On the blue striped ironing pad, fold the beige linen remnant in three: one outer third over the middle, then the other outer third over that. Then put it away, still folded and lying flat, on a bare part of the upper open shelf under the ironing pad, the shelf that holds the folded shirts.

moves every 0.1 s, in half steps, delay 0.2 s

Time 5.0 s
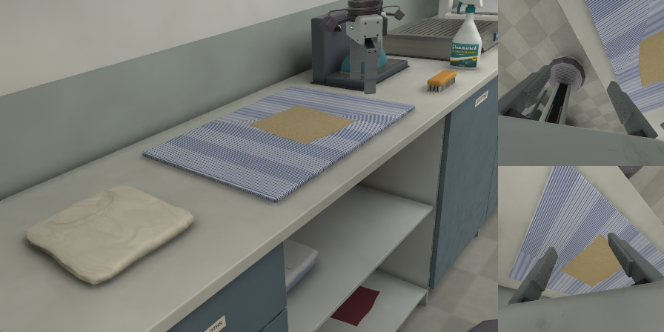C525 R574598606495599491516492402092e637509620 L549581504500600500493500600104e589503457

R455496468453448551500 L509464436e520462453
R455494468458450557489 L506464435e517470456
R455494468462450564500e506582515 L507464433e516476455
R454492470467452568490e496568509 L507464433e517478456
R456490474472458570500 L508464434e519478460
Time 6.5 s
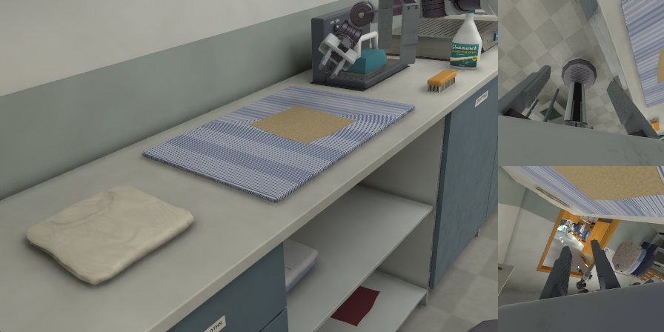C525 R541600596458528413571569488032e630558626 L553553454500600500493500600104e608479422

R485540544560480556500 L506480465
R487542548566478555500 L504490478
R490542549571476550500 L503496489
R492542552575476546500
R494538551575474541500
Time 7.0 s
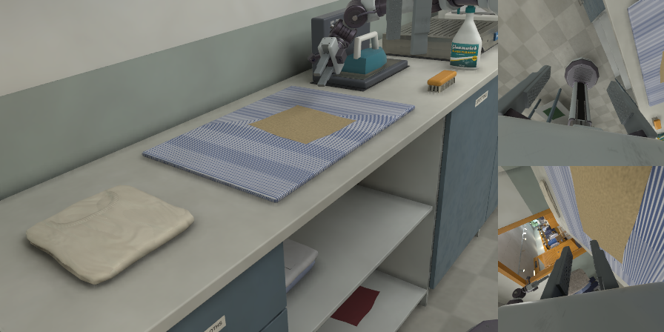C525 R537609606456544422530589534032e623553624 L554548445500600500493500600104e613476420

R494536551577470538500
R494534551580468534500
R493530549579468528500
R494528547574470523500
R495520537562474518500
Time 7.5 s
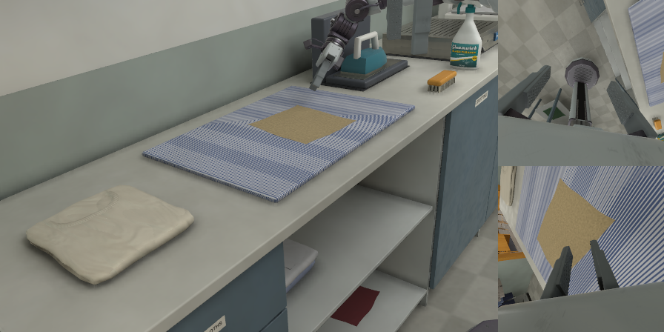C525 R534620622450573454482543589032e625548625 L554548444500600500493500600104e613476420

R498514526545480512500
R500506516528488505500
R500500504513496502500
hold
hold
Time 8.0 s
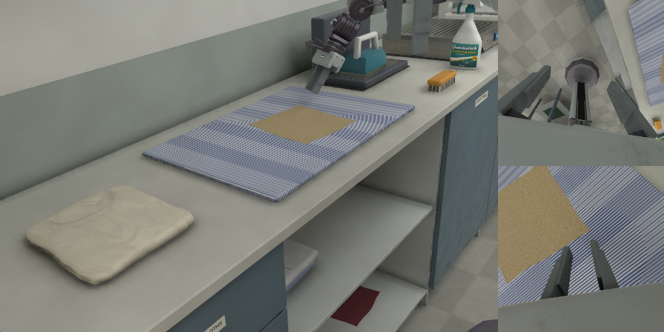C525 R532625630447582477462501593032e628547626 L554548444500600500493500600104e613476420

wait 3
R505496497 L504498495
L506498494
hold
R503496496
hold
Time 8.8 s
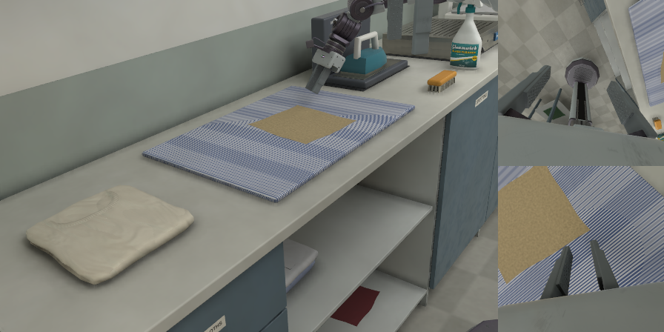C525 R532625630447582479462500593032e629547627 L554548444500600500493500600104e613476419

hold
R494502497500502500500
R483508493500506500500
R466514489500512500500
R457518487501518502500
R452524487501518502500
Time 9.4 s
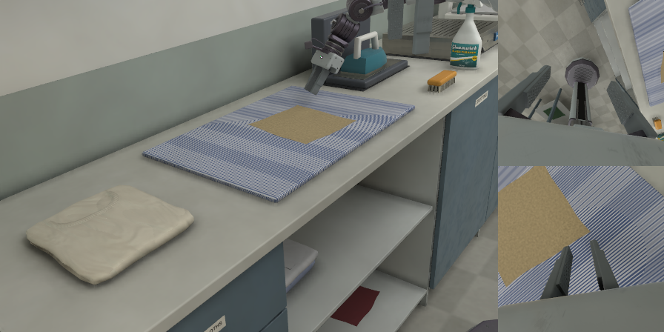C525 R531626629447582479464500593032e627547626 L554548444500600500493500600104e613476419

R455524488500518500500
R466522491500514500500
R478520494500510500500
R491518496
R496516497
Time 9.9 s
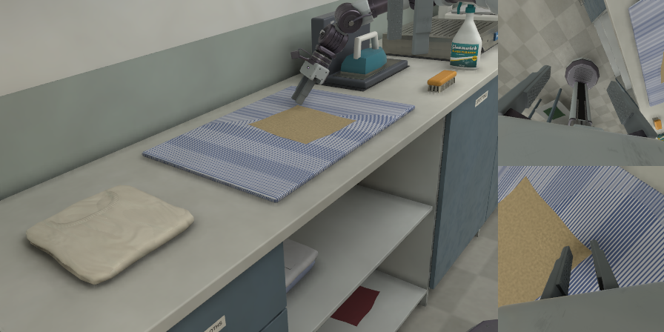C525 R519632626444582487478500598032e617549622 L554548444500600500493500600104e613476419

R502514499501500502500
R502516499 L502500499
hold
hold
R502512499503500496493
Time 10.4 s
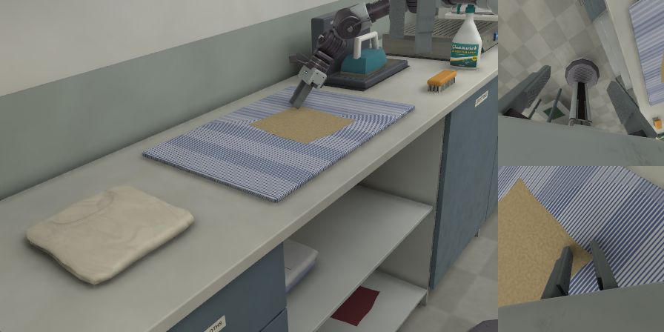C525 R517635626443581488480500598031e614551621 L555547444500600500493500600104e613476419

R502508499503500496485
R503508501
R504508503503500501490
R506508503503500501492
R506508503502502499493
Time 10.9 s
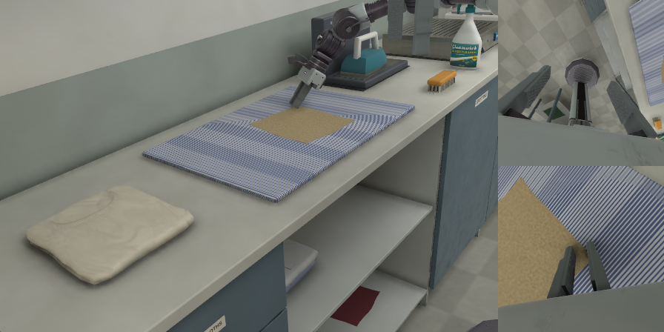C525 R517635625444582488480501598017e614551620 L554548444500600500493500600104e613476420

R505508504502502499495
R505508502502500499500
R505506502
hold
hold
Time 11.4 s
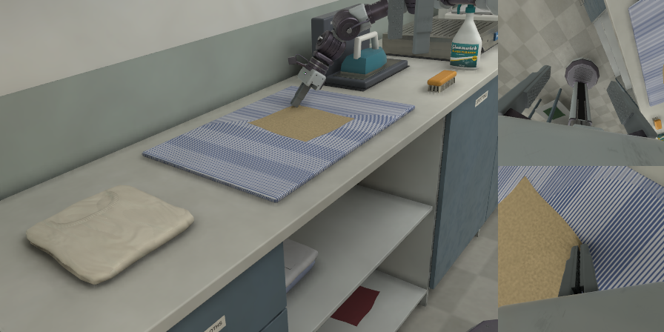C525 R517636626443581488480500598002e614551620 L554548444500600500493500600104e613476420

R508496498
R509484491502496499500
R507468480505492502495
R508460468508486507500
R510464456515480510500
R514474451519478515500
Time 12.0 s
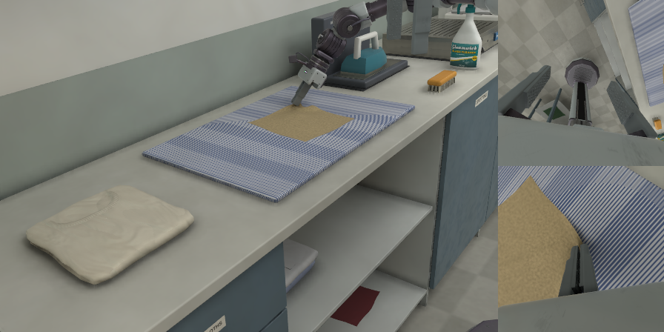C525 R517633624443582488478499597002e616549621 L554548444500600500493500600104e613476420

R515482448523476517500
R521492450525474516500
R524498453526474515500
R528502455526476515500
R535504460526476515500
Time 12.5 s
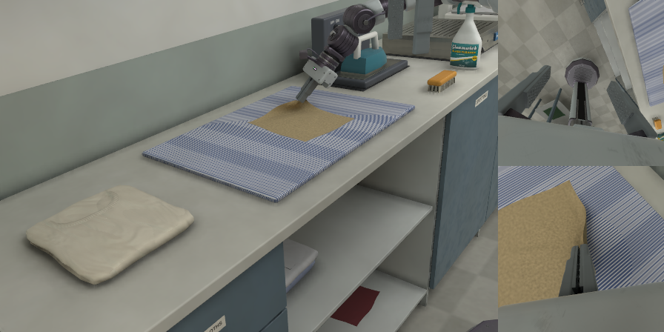C525 R520627612436576490460478589001e625549625 L554548444500600500493500600104e613476419

R542504468527476512500
R548504479528478510500
R549504489526480511500
R540504499521484509500
R530502502515490506500
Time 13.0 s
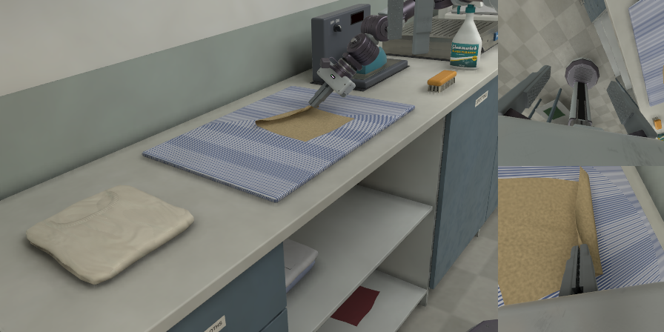C525 R530629604429570494447452570001e634550628 L554548444500600500493500600104e613476419

R518500499508494502500
hold
hold
hold
hold
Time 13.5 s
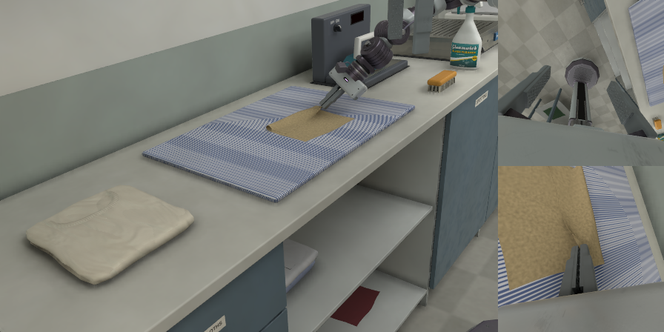C525 R536630604426567496444442559001e641551629 L554548444500600500493500600104e613476420

R503502501500500500510
R504506503500500500514
R504508500
R504504498500500500512
R505498497
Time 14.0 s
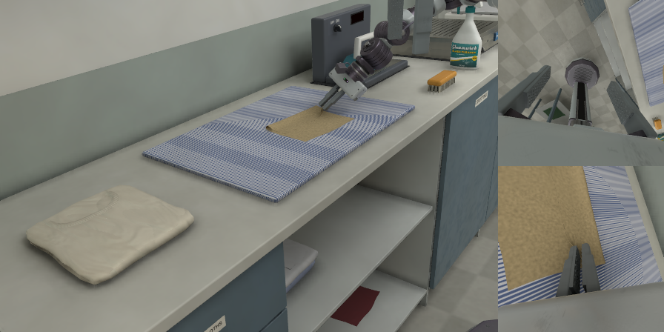C525 R536631604426568496444443560010e641551629 L554548444500600500493500600104e613476420

R507490496497502499505
R518476490492506498500
R528468485487506493503
R548474476477502483500
R568484470466500471504
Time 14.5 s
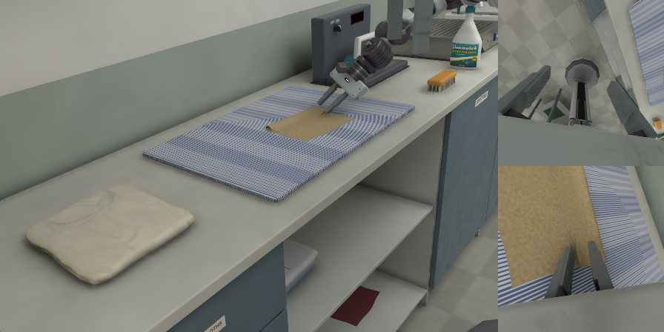C525 R537630604427568495444444561025e642551630 L554548444500600500493500600104e613476420

R584494466458496461500
R589496463456494456500e520504498
R578498467461494462500e511506499
R557496476471496472500
R533498485484498484500
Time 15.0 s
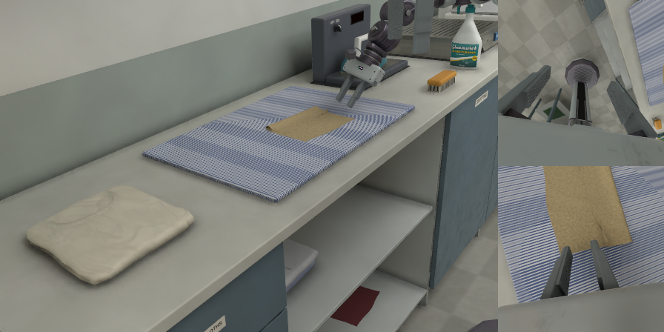C525 R555626596447580473434481573032e651551631 L554548444500600500493500600104e613476420

R514498492
hold
hold
hold
hold
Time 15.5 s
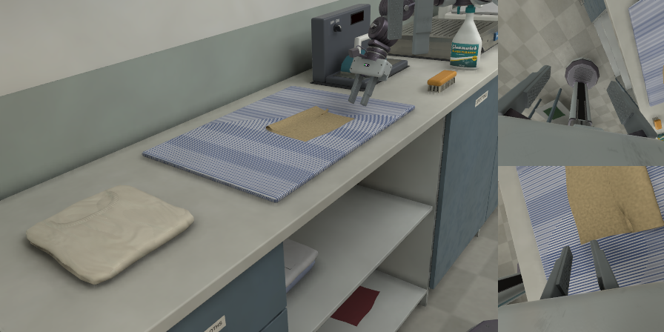C525 R563626593458582461432500573032e652551631 L554548444500600500493500600104e613476420

R494504494
R485510485
R476518477
R471522472
R476522477
R484522484
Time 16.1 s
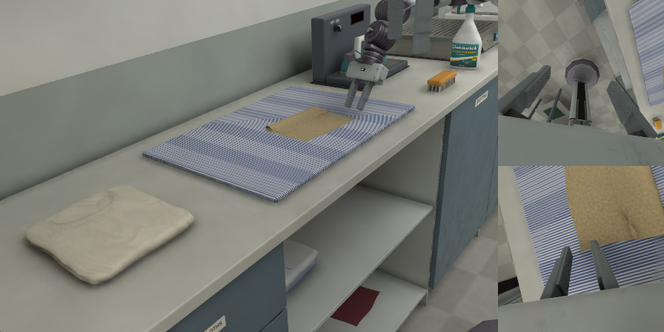C525 R559629590458582461431500573032e648551630 L554548444500600500493500600104e613476420

R493520492501502502500
R500518496
R503514496
R501508497500500500492
R501508497
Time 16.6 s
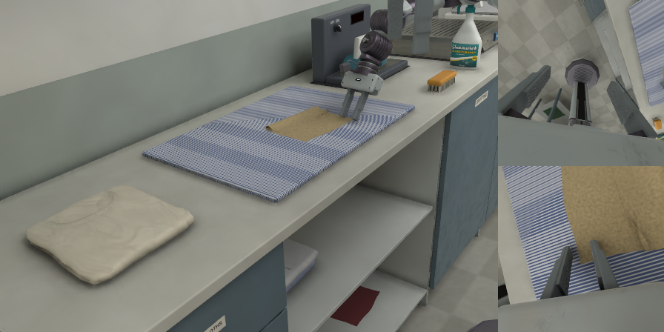C525 R555635587458582461432500573032e641550630 L554548444500600500493500600104e613476420

R503508496499500498486
R505508497
R505508497499500498490
R508508498
R508508498501498497494
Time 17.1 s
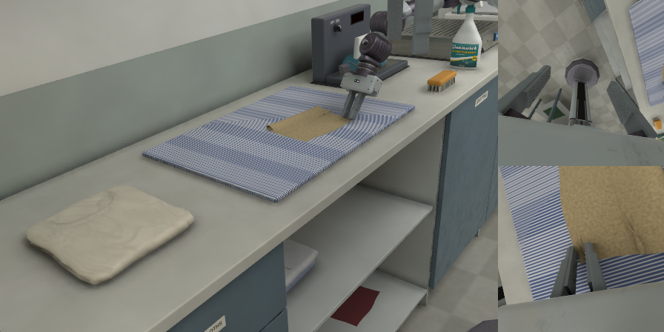C525 R554635587457582461432499574015e641550629 L554548444500600500493500600104e613476420

R508510498501498497495
hold
hold
hold
hold
R503498501499502498500
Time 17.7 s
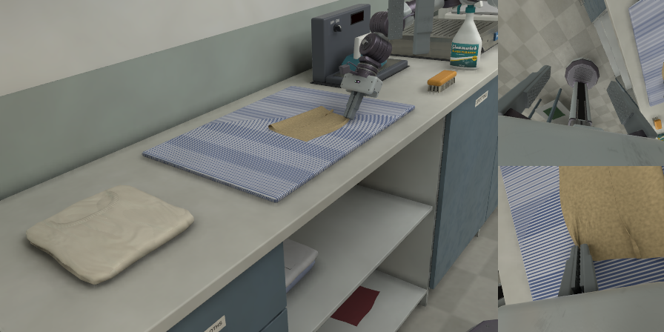C525 R555636587457582461432499573003e640550629 L554548444500600500493500600104e613476420

R498488501499506498500
R489474504498508496500
R480464504495506496500
R470464507491504491500
R466472509486502487500
R461480512482500483500
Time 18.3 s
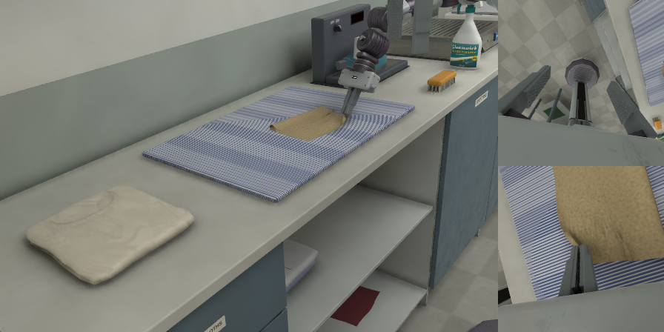C525 R552632588458582461435502576002e639550629 L554548444500600500493500600104e613476420

R462486514482500483500
R464492517482500483500e428488476
R469498522482500483500e424492469
R469500526480500484500e416496463
R474504528480500484500
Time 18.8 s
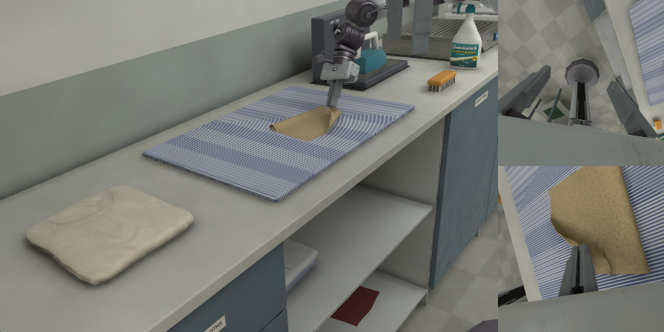C525 R542628592469580449437523574002e625547625 L554548444500600500493500600104e613476420

R480504534480500484500
R489504538482500483500
R497502540482502484500
R503500539483502486500
R511500533488500491500
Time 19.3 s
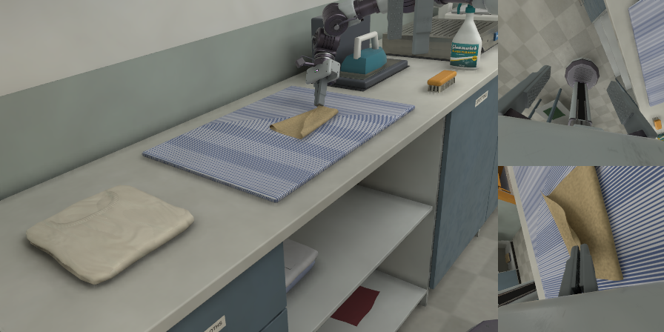C525 R536629601482573434443546568002e603549614 L554548444500600500493500600104e613476419

R514498522492498493500
R513498511
hold
R504496495
hold
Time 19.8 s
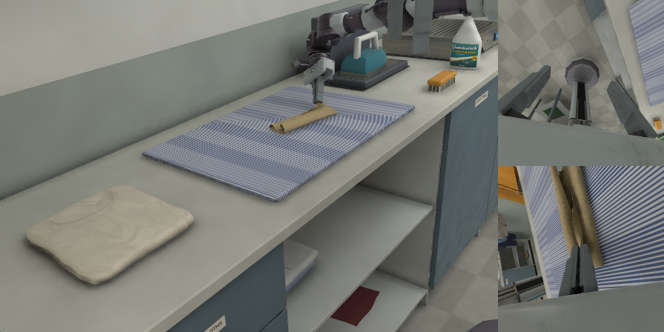C525 R537629608488568427447557563002e594560604 L554548444500600500493500600104e614476419

hold
hold
hold
R507496496
hold
R506496494
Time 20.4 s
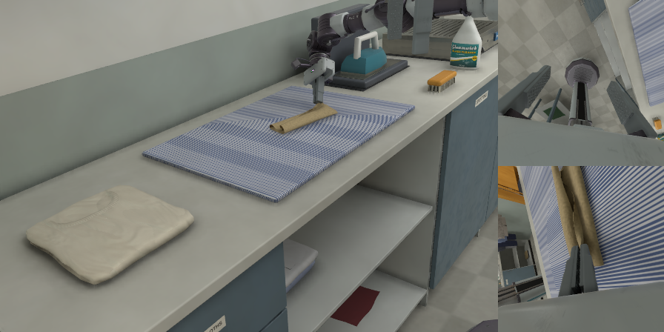C525 R537629608487568427447557563002e594560605 L554548444500600500493500600104e613476419

hold
hold
hold
R504488495498504505500
R507480492498508513500
R511470487496512518500e552462549
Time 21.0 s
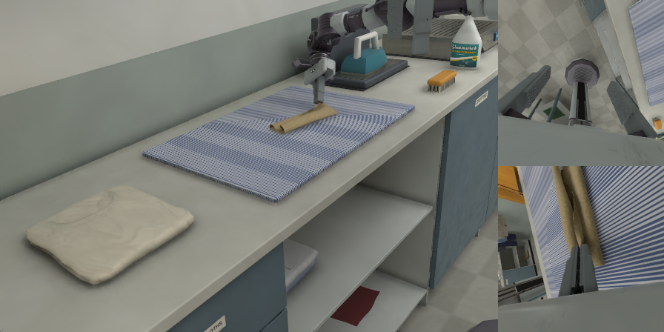C525 R537629608487568427447557563002e594559605 L554548444500600500493500600104e613476419

R515462481496512523500e579472562
R519462476495512525500
R520464478498512526500
R518470483498510522500
R511474487498508517500
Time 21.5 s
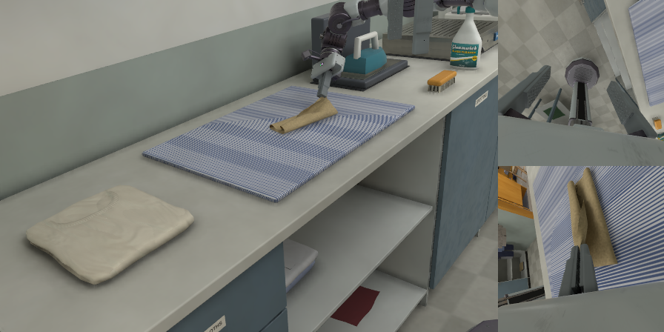C525 R539623605470562427444550566002e612552619 L554548444500600500493500600104e614476419

R505486488499504510500
hold
hold
hold
hold
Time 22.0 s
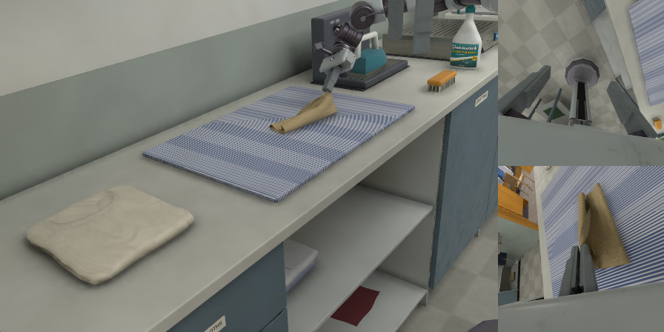C525 R541618602458557429442544569002e629553627 L554548444500600500493500600104e613476420

hold
hold
R502498499
hold
hold
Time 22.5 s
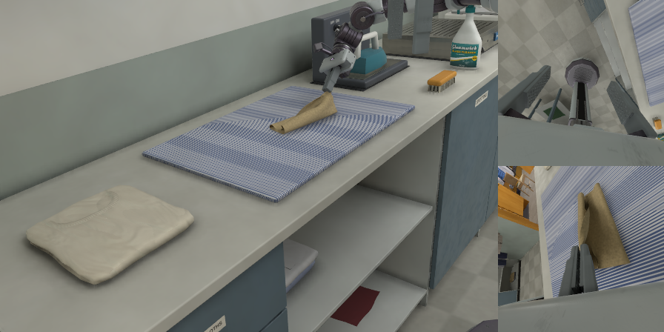C525 R541618602458556429442544569002e629553627 L554548444500600500493500600104e613476419

hold
hold
R508500489505500502500
R511502478512498505500
R517506468520498507500
